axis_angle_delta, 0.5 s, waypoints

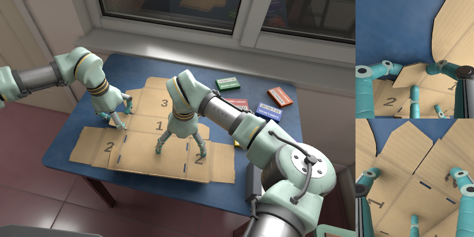R 543 -205 15, 1 0 -100, -100 -4 -1, 142, tips 0 -78 146, 69 41 146, -69 40 146. L 605 9 9, 0 -23 -97, 85 -51 12, 46, tips 0 31 133, 27 -15 133, -27 -16 133. Base. Camera 194 -214 620, 58 4 -81, 10 -99 2

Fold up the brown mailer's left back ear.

right position: -0.3 -0.2 -1.8; rotation: -0.86 -0.30 0.40 0.4; gripper: 14.0; thumb: 0.0 0.1 0.1; index: -0.2 -0.2 0.1; middle: 0.2 -0.1 0.1
left position: -0.1 -6.8 3.4; rotation: -1.00 0.02 -0.01 3.1; gripper: 4.6; thumb: 0.0 0.1 0.1; index: 0.0 0.1 0.0; middle: 0.1 0.0 0.0
